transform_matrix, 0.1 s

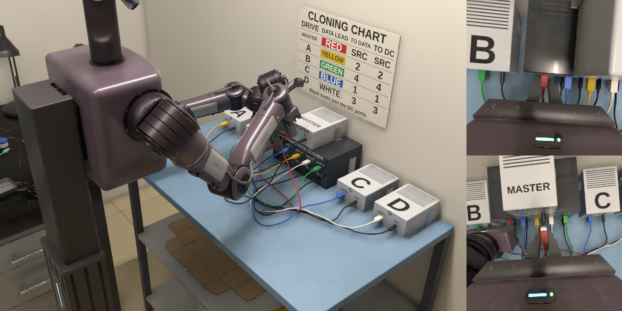R 626 -17 195, 42 0 -91, 0 -100 0, 15. L 675 108 83, 41 0 -91, 0 -100 0, 15. Base. Camera -398 -1091 995, 51 69 -52, 80 -60 -1
right matrix: 0.906 -0.001 0.422 0.626 -0.001 -1.000 0.000 -0.017 0.422 -0.001 -0.906 0.195; gripper: 0.015
left matrix: 0.910 -0.002 0.414 0.675 -0.003 -1.000 0.003 0.108 0.414 -0.004 -0.910 0.083; gripper: 0.015
base: 0.000 0.000 0.000

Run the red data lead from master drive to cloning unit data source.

right matrix: 0.906 -0.002 0.423 0.624 -0.002 -1.000 0.000 -0.017 0.423 -0.001 -0.906 0.196; gripper: 0.000
left matrix: 0.907 -0.002 0.420 0.675 -0.002 -1.000 0.001 0.107 0.420 -0.001 -0.907 0.084; gripper: 0.025
